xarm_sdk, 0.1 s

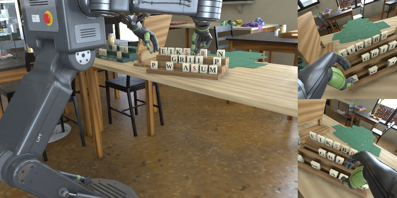R 575 -216 906, -6 35 -94, 99 17 0, 30, tips 15 24 124, 24 69 125, 6 69 125, -10 40 66, -22 39 60. L 543 12 900, 6 -33 -94, -99 -16 0, 30, tips 15 -24 124, 24 -69 126, 6 -69 126, -10 -40 66, -21 -39 60. Base. Camera -592 -940 1127, 71 63 -32, 65 -76 -4
right.set_servo_cartesian([574.9, -216.4, 906.3, -179.7, -20.6, 99.7])
right.set_gripper_position(265)
right.move_thumb(14.5, 24.3, 124.2)
right.move_index(24.2, 69.1, 125.2)
right.move_middle(6.3, 69.3, 125.0)
right.move_ring(-9.7, 40.3, 66.2)
right.move_little(-21.5, 38.8, 59.5)
left.set_servo_cartesian([543.2, 11.7, 900.5, -179.8, -19.3, -80.6])
left.set_gripper_position(269)
left.move_thumb(15.2, -23.9, 124.5)
left.move_index(23.6, -69.5, 125.9)
left.move_middle(6.1, -69.0, 125.5)
left.move_ring(-9.7, -40.2, 65.7)
left.move_little(-21.4, -38.8, 60.0)
base.move(0.0, 0.0, 0.0)

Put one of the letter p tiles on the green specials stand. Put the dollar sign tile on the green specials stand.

right.set_servo_cartesian([582.0, -218.0, 888.8, -180.0, -20.5, 99.6])
right.set_gripper_position(266)
right.move_thumb(14.5, 24.4, 124.2)
right.move_middle(6.3, 69.2, 125.0)
right.move_ring(-9.7, 40.2, 66.4)
right.move_little(-21.5, 38.6, 59.7)
left.set_servo_cartesian([543.3, 11.5, 888.0, -179.7, -19.4, -80.6])
left.set_gripper_position(270)
left.move_thumb(14.5, -23.6, 124.7)
left.move_index(23.3, -70.3, 125.4)
left.move_middle(6.1, -69.4, 125.8)
left.move_little(-21.0, -39.2, 59.6)
base.move(0.0, 0.1, 0.0)
